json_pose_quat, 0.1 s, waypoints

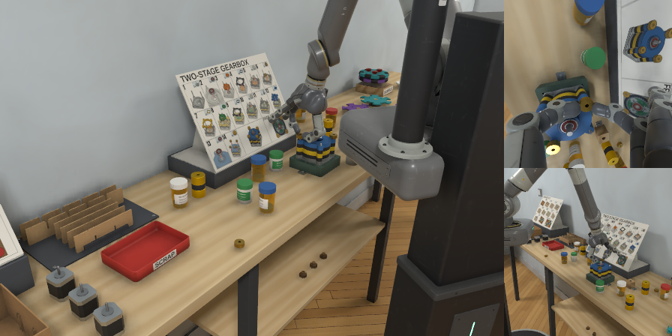R 566 61 111, 23 9 -97, 91 34 25, 17, tips 0 -24 158, 30 109 170, 0 16 161, -30 106 171. Base. Camera -662 644 647, 85 -29 -44, -32 -95 1
{"arm": {"position": [0.566, 0.061, 0.111], "rotation": [0.071, 0.563, 0.817, 0.103], "gripper": 0.017, "thumb": [0.000, -0.024, 0.158], "index": [0.030, 0.109, 0.170], "middle": [0.000, 0.016, 0.161], "ring": [-0.030, 0.106, 0.171]}, "base": [0.000, 0.000, 0.000]}

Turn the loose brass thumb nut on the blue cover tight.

{"arm": {"position": [0.567, 0.061, 0.111], "rotation": [0.086, 0.681, 0.722, 0.091], "gripper": 0.002, "thumb": [0.000, -0.019, 0.156], "index": [0.030, 0.103, 0.173], "middle": [0.000, 0.007, 0.156], "ring": [-0.030, 0.098, 0.176]}}
